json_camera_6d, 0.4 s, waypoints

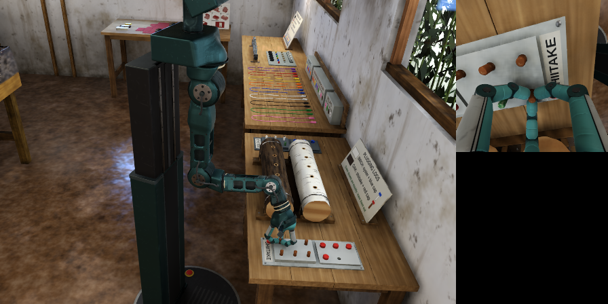R 198 345 1463, -5 86 52, -71 -39 58, 9, tips 0 -12 136, 11 6 137, -12 7 136. Base. Camera 1063, 5 -86 -51
{"arm": {"position": [0.198, 0.345, 1.463], "rotation": [-0.701, 0.338, -0.628, -0.712, -0.392, 0.583], "gripper": 0.009, "thumb": [0.000, -0.012, 0.136], "index": [0.011, 0.006, 0.137], "middle": [-0.012, 0.007, 0.136]}, "base": [0.000, 0.000, 0.000]}

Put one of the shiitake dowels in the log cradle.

{"arm": {"position": [0.199, 0.341, 1.460], "rotation": [-0.701, 0.338, -0.628, -0.712, -0.393, 0.583], "gripper": 0.000, "thumb": [0.000, -0.006, 0.132], "index": [0.003, 0.001, 0.131], "middle": [-0.004, 0.002, 0.130]}, "base": [0.000, 0.000, 0.000]}
